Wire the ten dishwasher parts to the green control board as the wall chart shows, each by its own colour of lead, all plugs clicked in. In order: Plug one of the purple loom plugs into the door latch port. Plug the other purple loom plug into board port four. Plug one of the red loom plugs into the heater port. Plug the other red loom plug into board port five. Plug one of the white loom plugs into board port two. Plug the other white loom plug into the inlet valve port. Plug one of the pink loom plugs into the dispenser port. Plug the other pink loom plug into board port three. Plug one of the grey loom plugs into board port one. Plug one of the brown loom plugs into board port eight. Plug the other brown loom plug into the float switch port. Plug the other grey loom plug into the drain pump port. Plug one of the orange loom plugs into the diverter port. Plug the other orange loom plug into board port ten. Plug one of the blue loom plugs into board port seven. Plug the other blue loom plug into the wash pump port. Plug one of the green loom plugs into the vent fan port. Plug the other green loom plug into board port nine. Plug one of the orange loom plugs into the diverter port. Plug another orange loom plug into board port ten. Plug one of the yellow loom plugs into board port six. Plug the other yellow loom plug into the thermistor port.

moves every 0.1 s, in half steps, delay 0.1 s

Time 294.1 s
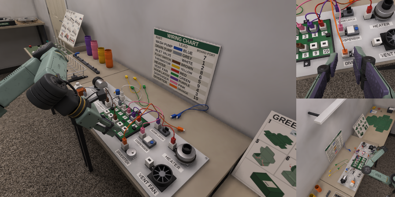C535 R464610363549581532549505413030e393572423

R576480529484520531500
R581496532485520529500
R586498533483520528500
R586500530483520528500
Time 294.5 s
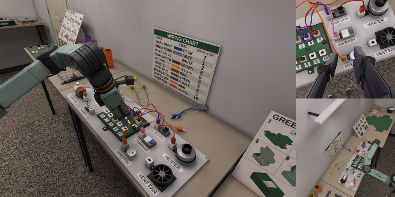C535 R478604368532594516535504406030e399575420

R583500530483520525500
R580506530483520525500
R574514528483520522500
R551514518488514514500
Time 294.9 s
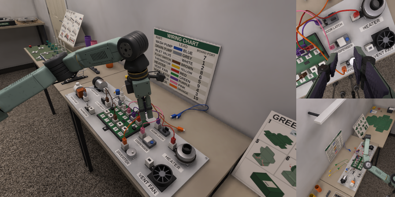C535 R496604375511599497519495402030e414579405

R523508507496506505500
hold
hold
hold
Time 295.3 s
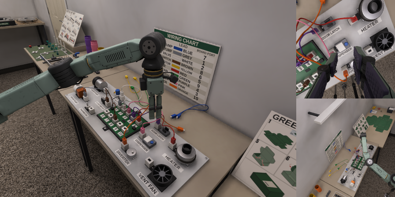C535 R501605377506600493515492401030e416579401

R500500500 B507498500
B520495500
B535492500
B548489500
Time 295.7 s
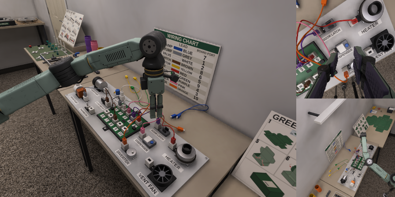C535 R503605378507600494515493401030e419579403

B556488500
B558487500
B554488500
B544490500
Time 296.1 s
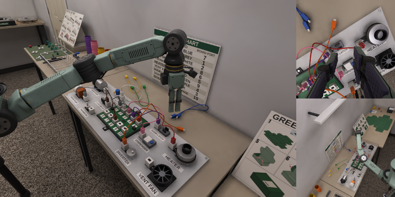C535 R526606390507600494515493401030e443579416

B531493500
B513497500
hold
hold
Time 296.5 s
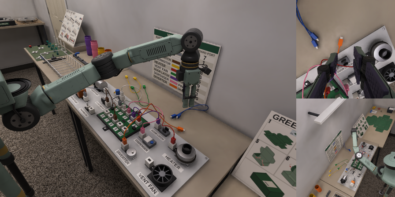C535 R536606396506600493515492401030e450579420

hold
hold
hold
hold
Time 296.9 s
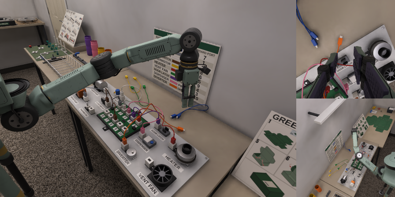C535 R535606395507600494515493401030e450579420

hold
hold
R500500500503544497500
R500500500505588494500
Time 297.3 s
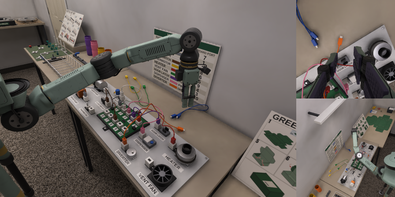C535 R535606395507600494513493401030e450579420

R500500500508608494500
R500500500508610494500
R500500500507610492500
R500500500507610492500
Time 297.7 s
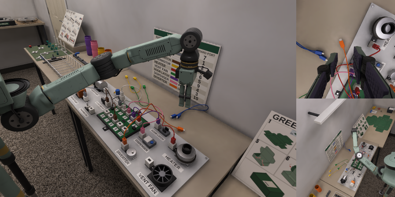C535 R535605395506600494448498414030e450579419

R500500500508612491500
R500500500508610491500
R500500500508614494500
R500500500508612494500
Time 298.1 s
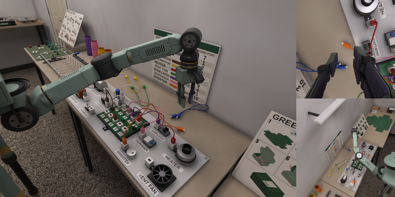C535 R535605395507600494403505476030e450580420

R500500500508612494500
R499500502507612492500
R500500500507610492500
R500502500507610492500
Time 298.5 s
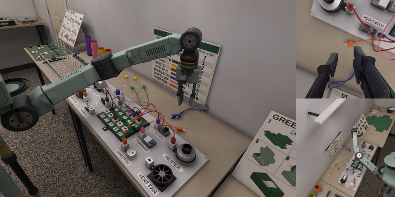C535 R535605395507600494421509561030e450580420

R500500500509612492500
R500504500508604491500
R498522506507572483500e484528542
R494546513507538474500
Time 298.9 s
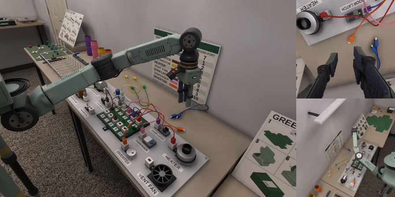C535 R535606395508599494484507599030e449583423

R492556515504516469500
R492558509504512469500
R492560503504512469500
R493562502505514470500
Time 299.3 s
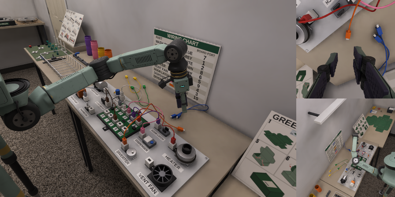C535 R534616398526596496498505600030e442591436

R496572502504512471500
R496578502506510476500
R497552500502506486500
hold
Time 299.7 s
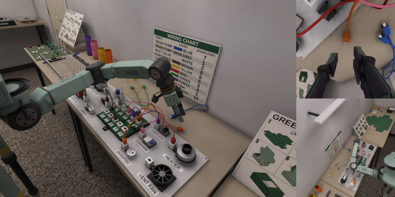C535 R532632398546589497508500600030e431604448

R500500500
hold
hold
hold
R503506500502500515500
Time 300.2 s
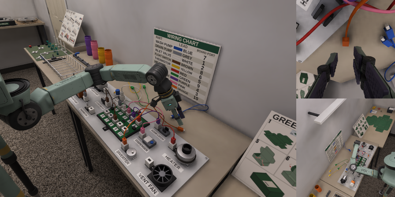C535 R532633398547588496508500600030e431604448

R507514501505502531500
R508518499504504538500
R506518500504504538500
R506520500505502537500
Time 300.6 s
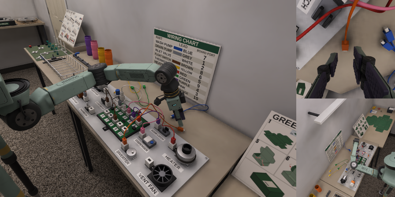C535 R533636398528596497510500599030e440600439

R507526498505502534500
R504534498503502521500
R501536498
R499526502
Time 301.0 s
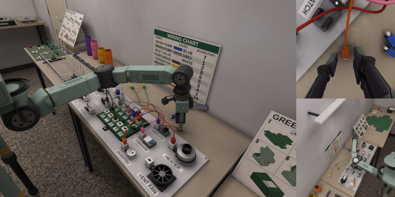C535 R535640398509600499512500599030e447599432

hold
hold
R500500500500500500470
R500500500
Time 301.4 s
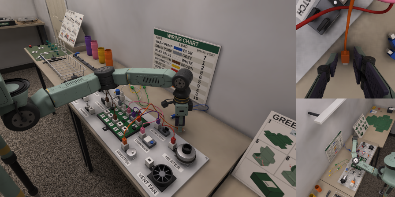C535 R534644398509600499512500599030e447600432

hold
hold
hold
hold
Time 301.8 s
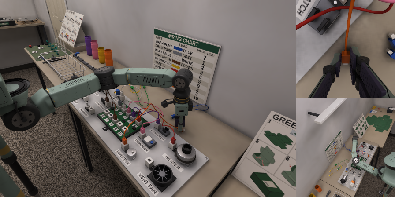C535 R534644398509600499512500599016e447600432

R500494500502500501500
R503462500504500514500
R504432498503500524500
R503440497501500520500
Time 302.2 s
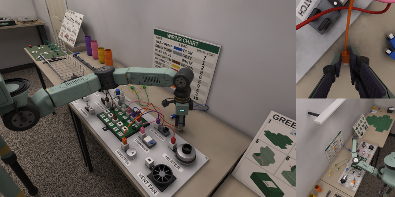C535 R534641398506600500512499599015e448599430

R501474498
hold
hold
hold
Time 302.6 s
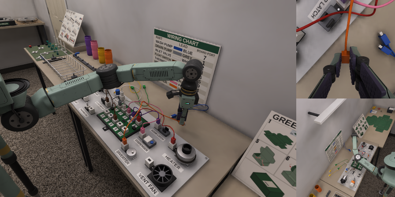C535 R535634398497600500512500599015e453593422

hold
hold
R497500500
hold
hold
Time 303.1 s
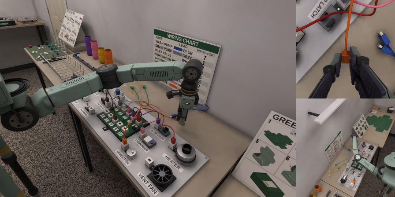C535 R535634398497600500512500599015e452593422

hold
R498492499504484495500
R494482498507470492500
R493476496508464491500
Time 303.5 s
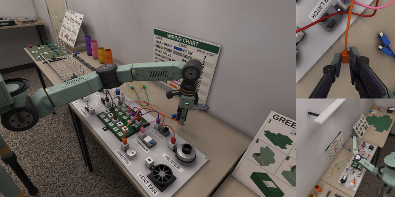C535 R534633397499600502505498600015e451592424

R493478496505462491500
R494478498505462488500
R493478499505462488500
R493478499504462490500
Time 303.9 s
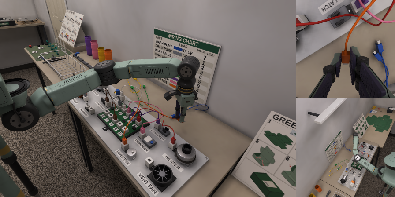C535 R533628397505600507478494597015e449589427

R494478498504462490500
R494478498503464487500
R493478496502464486500
R491478498501464487500
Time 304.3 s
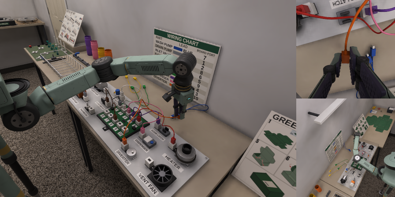C535 R532624397510599511455494589015e447587428

R493478499501462487500
R494478498501464487500
R494480498500464484500
R494480498500464484500
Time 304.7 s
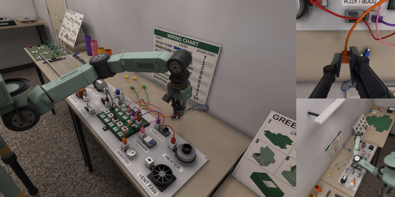C535 R530620396516597516433499574015e445584430

R494480498499464486500
R493478496498464485500
R491478498498464485500
R493478499497464482500
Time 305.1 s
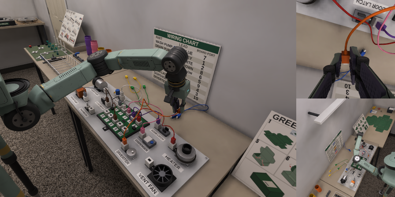C535 R529615395522595520417508555015e443581431

R494478498496464483500
R494478498496466483500
R491478498496466483500
R491480498496466480500
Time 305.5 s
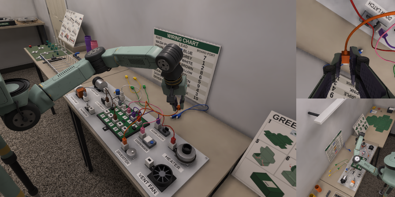C535 R527610395529592525407522529015e440578432

R490480496494466479500
R488482495493466481500
R486482495493466481500
R484484497493466481500e492496506
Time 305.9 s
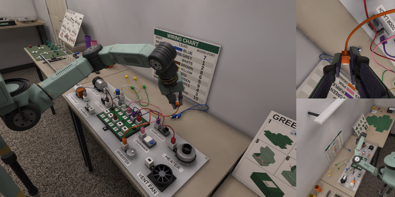C535 R525607394535589529406534508015e438576433

R483486495493468481500e492500509
R481490494492468479500
R480492493492468479500
R478494494490468478500
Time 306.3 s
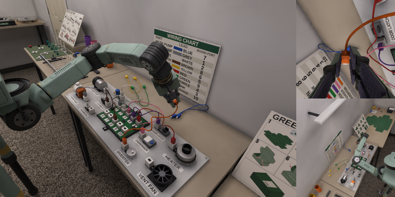C535 R522604393540585534413547484015e436575435

R478496494490470478500
R477498493490468478500
R477500493490468478500
R477500493487470478500
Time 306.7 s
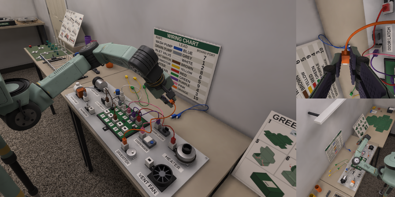C535 R517603392546581538428558463015e434575437

R478502494487472478500
R477502496487470475500
R477502493487470475500
R477504493487472475500e499512507
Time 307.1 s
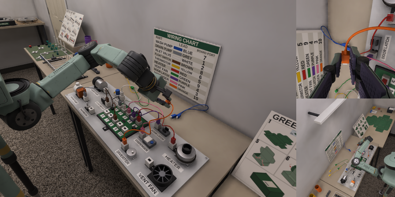C535 R513603391551576541449565444015e432575439

R477506493487474475500
R478510494487474475500e495504506
R483510495487474478500e486478501
R490506496491484486500e487476499
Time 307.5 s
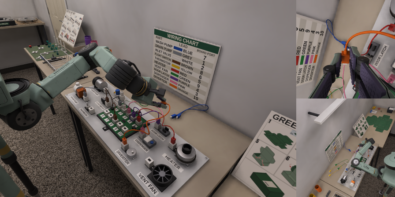C535 R508605389556569545476566429015e431575440

R496502499
hold
R500502500500500500500
hold
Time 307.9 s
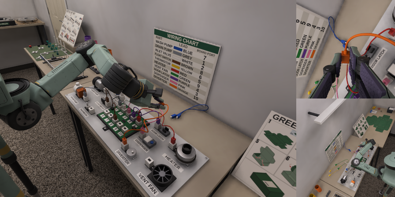C535 R507605389557568546482565426015e430574440

hold
hold
B499501500
B493506500
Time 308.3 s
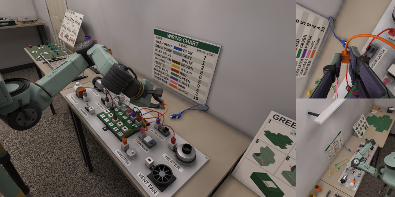C535 R507605389557568546482565426015e430574440

B484515500
R497496500 B473525500
B465532500
B461535500
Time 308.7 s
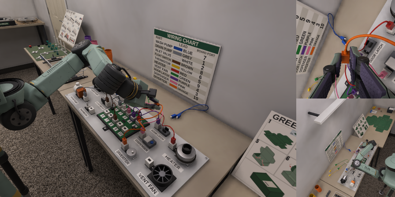C535 R499606389556568546482565426015e422574440

B463535500
B467531500
B474525500
B484514500
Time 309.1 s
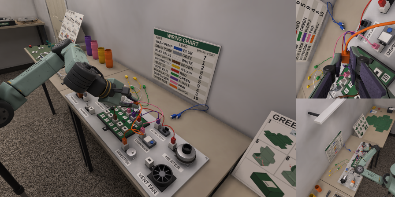C535 R476605390557568546482565426015e398574441

hold
hold
hold
hold
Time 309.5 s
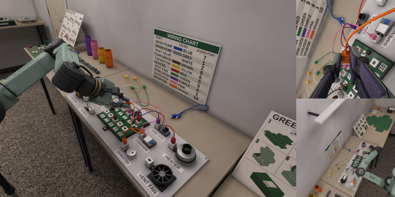C535 R473605390557568546482565426015e396574441

hold
hold
hold
R494506498494490489500
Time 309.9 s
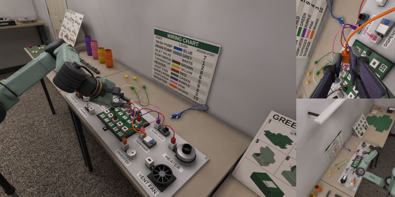C535 R473605390557568546482565426015e396574441

R487514497487480478500
R486520495486476474500
R487520497484476473500
R490522496483476474500e504510501
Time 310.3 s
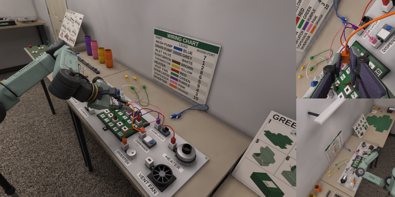C535 R470609389561563549505558419015e397576442

R491524498483476474500e497492500
R494522498483478474500e500492497
R494522498483478471500e506506500
R496524499481480470500
